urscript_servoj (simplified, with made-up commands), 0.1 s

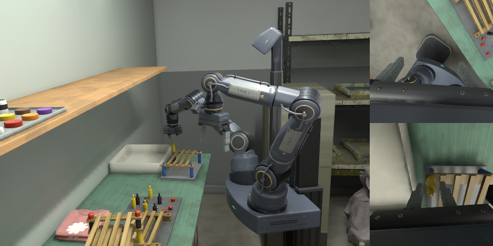R joints 34 43 -46 57 22 72 36, 353 -686 136, 0 0 -100, -96 27 0, 33. L joints -54 -12 -27 95 -23 104 54, 297 240 410, 0 0 -100, 50 -87 0, 110. Torso joints 566. Base. Camera 556 1429 793, -13 -96 -24, -99 14 -4
right: servoj([0.5901, 0.7434, -0.8085, 0.9883, 0.3925, 1.2529, 0.6226])
right: rq_move(178)
left: servoj([-0.9409, -0.2048, -0.4631, 1.6658, -0.4084, 1.8108, 0.9472])
left: rq_move(0)
set_torso([0.566])
set_base([0.000, 0.000, 0.0000])

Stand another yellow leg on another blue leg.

right: servoj([0.5071, 0.6747, -0.8350, 1.0257, 0.3488, 1.2901, 0.6644])
